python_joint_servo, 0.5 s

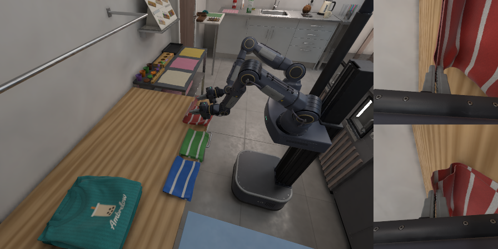R joints 5 69 16 99 1 -52 -123, 648 -39 910, 91 24 -35, -36 0 -93, 3. L joints -8 64 -6 101 12 -55 71, 653 128 911, 93 -1 -36, -36 0 -93, 3. Torso joints 579. Base. Camera 435 988 1650, 20 -69 -69, -96 -28 0
right.servo_j([0.088, 1.198, 0.286, 1.727, 0.023, -0.908, -2.145])
right.gripper.move(0.003)
left.servo_j([-0.134, 1.122, -0.101, 1.767, 0.206, -0.958, 1.236])
left.gripper.move(0.003)
torso.move(0.579)
base.move(0.000, 0.000, 0.000)

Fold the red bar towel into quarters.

right.servo_j([0.089, 1.188, 0.293, 1.887, 0.084, -0.990, -2.153])
right.gripper.move(0.000)
left.servo_j([-0.133, 1.080, -0.094, 1.936, 0.226, -1.002, 1.242])
left.gripper.move(0.000)
